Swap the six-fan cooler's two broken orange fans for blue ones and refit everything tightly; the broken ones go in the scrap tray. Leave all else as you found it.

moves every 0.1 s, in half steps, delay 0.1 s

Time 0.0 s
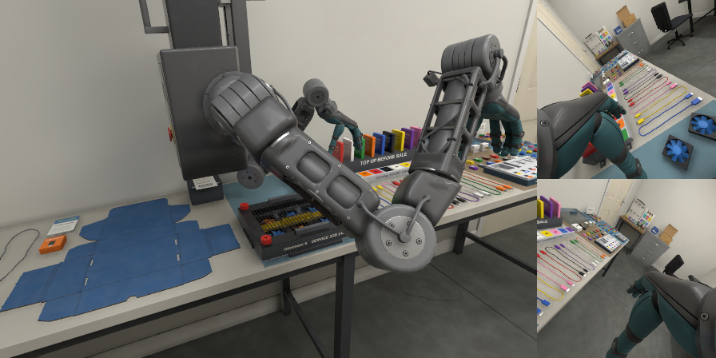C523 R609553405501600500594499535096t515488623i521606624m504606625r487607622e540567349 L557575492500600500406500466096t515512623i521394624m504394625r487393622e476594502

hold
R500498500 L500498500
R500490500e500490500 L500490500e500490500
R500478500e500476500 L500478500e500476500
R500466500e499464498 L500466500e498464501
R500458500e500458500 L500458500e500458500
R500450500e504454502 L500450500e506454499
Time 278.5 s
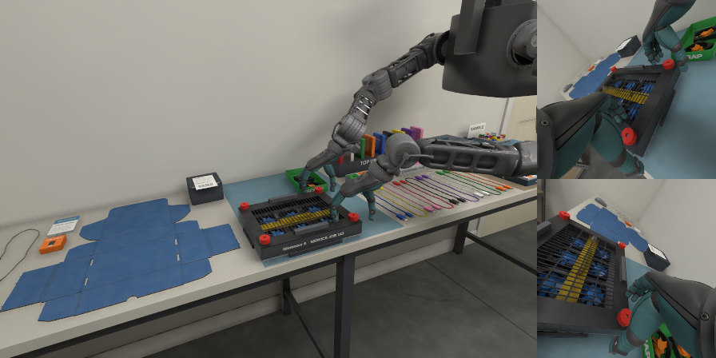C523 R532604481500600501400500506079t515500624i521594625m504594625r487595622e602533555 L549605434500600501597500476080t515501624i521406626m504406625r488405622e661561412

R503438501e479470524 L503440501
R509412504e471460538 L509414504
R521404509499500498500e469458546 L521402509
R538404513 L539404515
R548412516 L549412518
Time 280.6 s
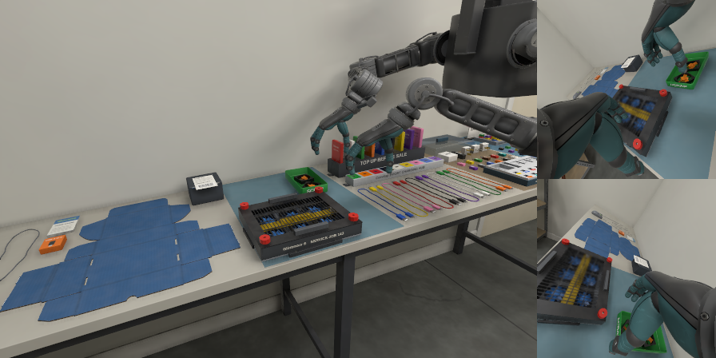C523 R544572485501600500400501506079t515500624i521594625m504594625r487595622e593520572 L561573440500600500597500476080t515501624i521406626m504406625r488405622e664554404

hold
hold
hold
hold
hold
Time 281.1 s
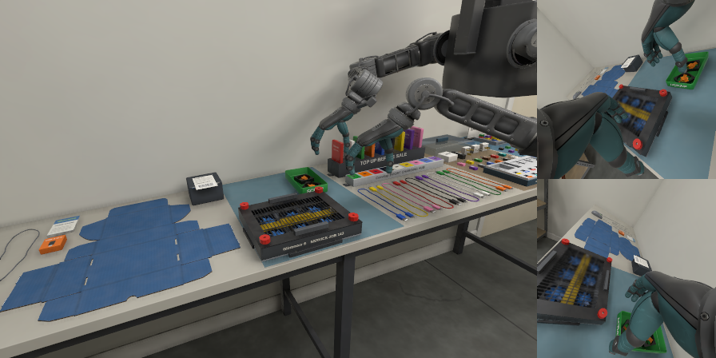C523 R544572485501600500400501506079t515500624i521594625m504594625r487595622e593520572 L561573440500600501597500476080t515501624i521406626m504406625r488405622e664554404

done
